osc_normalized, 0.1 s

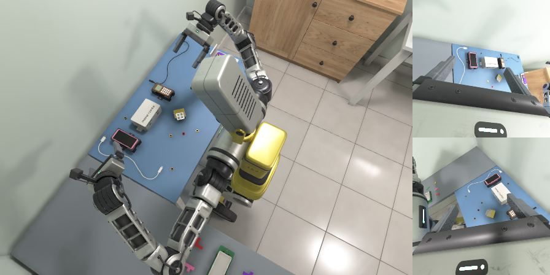R 374 -155 367, 21 80 -56, 95 -31 -9, 110. L 386 345 382, 69 -44 -58, -28 -90 34, 110. Base. Camera -25 397 1151, 18 -34 -92, -88 -48 0

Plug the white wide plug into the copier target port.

[0.000, 0.000, 0.000, 0.000, 0.000, 0.000, -1.00, 0.130, 0.054, -0.109, -0.021, -0.034, -0.064, -1.00, 0.000, 0.000, 0.000]
